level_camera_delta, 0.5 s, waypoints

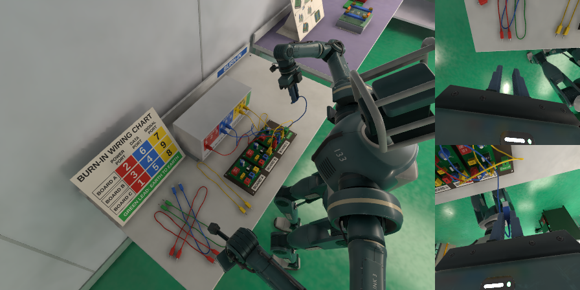R 345 776 791, 40 87 -29, 60 0 80, 13. L 52 826 154, -6 100 6, 79 1 61, 22. Base. Camera 1055, 1 82 57, 100 -1 0

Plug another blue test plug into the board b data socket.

R427497451498436494487 L501500500500500500500 B500500500
